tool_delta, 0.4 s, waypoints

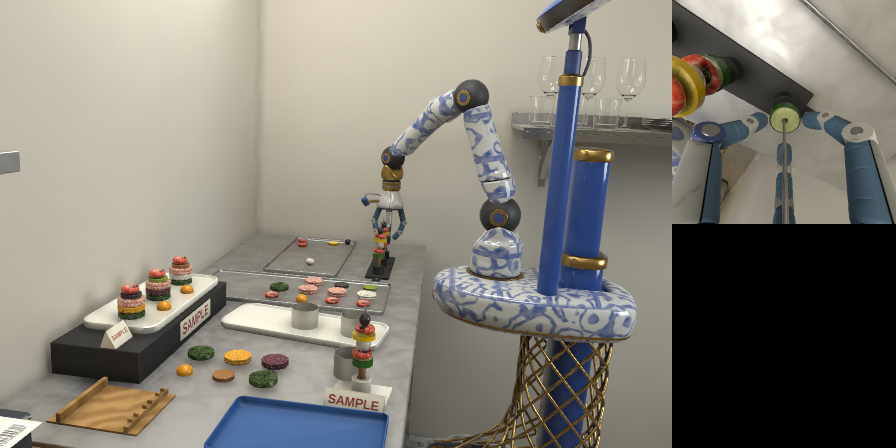R 185 414 1908, 0 100 0, 12 0 99, 40, tips 0 -29 146, 27 16 146, -20 12 145. Base. Camera 498, 1 20 98, 100 -4 0

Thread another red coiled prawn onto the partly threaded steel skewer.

R500500460500500500508t500496500i502500500m493503501 B500500500
